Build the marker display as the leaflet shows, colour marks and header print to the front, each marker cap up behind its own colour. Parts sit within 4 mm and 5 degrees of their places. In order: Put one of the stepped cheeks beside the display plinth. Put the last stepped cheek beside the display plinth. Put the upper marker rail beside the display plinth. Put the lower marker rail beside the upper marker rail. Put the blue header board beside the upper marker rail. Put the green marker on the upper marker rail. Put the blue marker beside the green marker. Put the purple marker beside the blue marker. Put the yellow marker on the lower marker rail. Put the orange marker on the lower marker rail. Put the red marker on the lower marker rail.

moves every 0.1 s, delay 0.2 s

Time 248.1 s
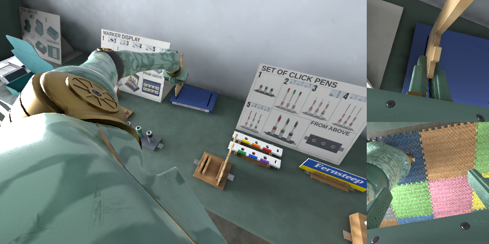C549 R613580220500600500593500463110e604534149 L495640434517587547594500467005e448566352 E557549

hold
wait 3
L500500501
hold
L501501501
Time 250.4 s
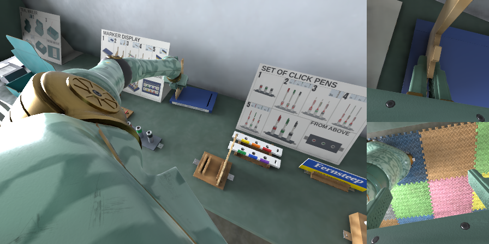C549 R613580220500600500593500463110e604534149 L495644435516587547595500467005e451570352 E557549

L500508501
hold
hold
hold
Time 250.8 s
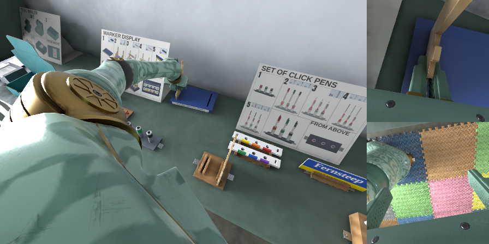C549 R613580220500600500593500463110e604534149 L495646435516586548595500467005e452571351 E557549

L500503500500500500523
hold
hold
hold
hold
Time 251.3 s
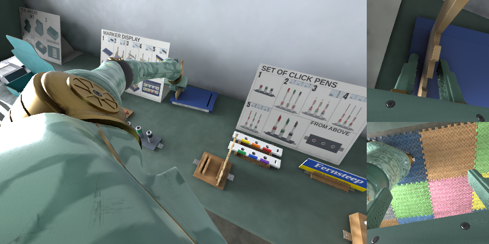C549 R613580220500600500593500463110e604534149 L495647434516586548595500467028e452571351 E557549

hold
R510499486505500498500 L497488494
R521497472511500496500 L494475487
R527495459515500494500 L492465481
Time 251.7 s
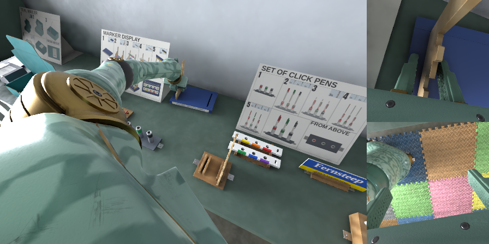C549 R614580218501600502593500463110e603535145 L495645433516586547595500467028e450570351 E557549

R529494456516500493500 L494465478
R532494457516500493500 L502466477498500500500
R532494459516500493500 L512469474497501501522
R527495463514500494500 L524475467497501501500
